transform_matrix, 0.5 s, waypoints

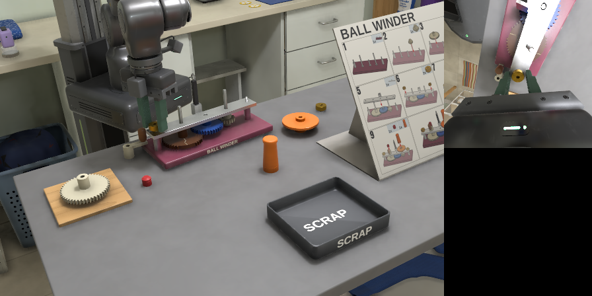R 433 -267 83, 0 0 -100, 100 10 0, 33. Camera 1176 -895 543, -58 65 -48, 77 63 -7
matrix: -0.096 0.995 0.000 0.433 0.995 0.096 -0.003 -0.267 -0.003 0.000 -1.000 0.083; gripper: 0.033

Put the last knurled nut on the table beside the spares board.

matrix: -0.100 0.995 0.001 0.433 0.995 0.100 -0.002 -0.267 -0.002 0.001 -1.000 0.083; gripper: 0.000
